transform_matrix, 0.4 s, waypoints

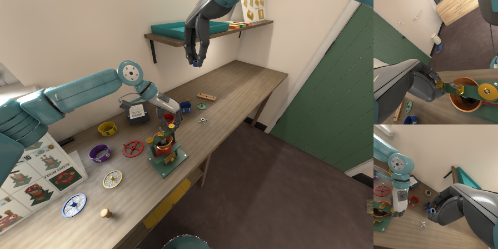R 538 -27 404, 0 0 -100, 87 50 0, 10, tips 14 34 124, 24 60 125, 6 59 125. L 515 63 175, 1 -1 -100, 3 100 -1, 14, tips 20 -32 124, 24 -65 126, 5 -57 124. Base. Head 0 45. Camera 167 0 523, 71 0 -71, 0 -100 0
right matrix: -0.498 0.867 -0.001 0.538 0.867 0.498 -0.001 -0.027 -0.001 -0.001 -1.000 0.404; gripper: 0.010; thumb: 0.014 0.034 0.124; index: 0.024 0.060 0.125; middle: 0.006 0.059 0.125
left matrix: -0.999 0.032 0.009 0.515 0.032 0.999 -0.008 0.063 -0.010 -0.007 -1.000 0.175; gripper: 0.014; thumb: 0.020 -0.032 0.124; index: 0.024 -0.065 0.126; middle: 0.005 -0.057 0.124
base: 0.000 0.000 0.000
head: 0.001 0.785

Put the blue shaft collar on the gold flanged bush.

right matrix: -0.499 0.867 0.000 0.537 0.867 0.499 -0.001 -0.027 -0.001 0.000 -1.000 0.405; gripper: 0.000; thumb: 0.016 0.042 0.122; index: 0.023 0.055 0.123; middle: 0.006 0.057 0.125
left matrix: -0.998 0.069 -0.001 0.511 0.069 0.998 -0.002 0.061 0.001 -0.002 -1.000 0.176; gripper: 0.020; thumb: 0.017 -0.028 0.124; index: 0.023 -0.067 0.126; middle: 0.005 -0.061 0.124
